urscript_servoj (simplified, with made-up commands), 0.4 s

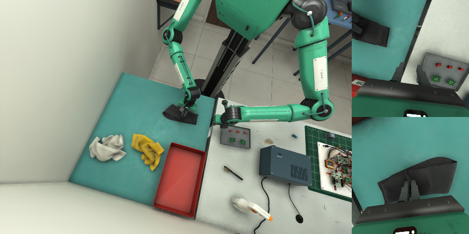R joints 38 3 -76 72 27 -72 49, 534 92 39, 24 8 -97, 33 -94 1, 6. L joints 33 54 -62 106 -120 78 -95, 462 301 125, -7 -7 -100, -63 77 -1, 36. Torso joints 882. Base. Camera 930 271 1020, -32 -19 -93, -69 71 10
right: servoj([0.6701, 0.0570, -1.3304, 1.2569, 0.4711, -1.2611, 0.8555])
right: rq_move(242)
left: servoj([0.5800, 0.9485, -1.0828, 1.8417, -2.0862, 1.3618, -1.6604])
left: rq_move(172)
set_torso([0.882])
set_base([0.000, 0.000, 0.0000])

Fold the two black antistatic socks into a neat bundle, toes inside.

right: servoj([0.6696, 0.0441, -1.3327, 1.2358, 0.4739, -1.2499, 0.8430])
right: rq_move(239)
set_base([0.000, 0.000, -0.0003])
